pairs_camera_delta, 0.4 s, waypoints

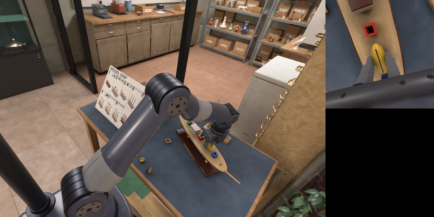R 222 174 835, -14 68 72, 92 -18 35, 25. Base. Camera 1506, 8 -78 -62

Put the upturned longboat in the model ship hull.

position x=-1 y=+8 z=+6 rotation rx=+0.0 ry=+0.0 rz=-0.1 grip=-25 | base forward=+0 left=+0 turn_left=+0.0
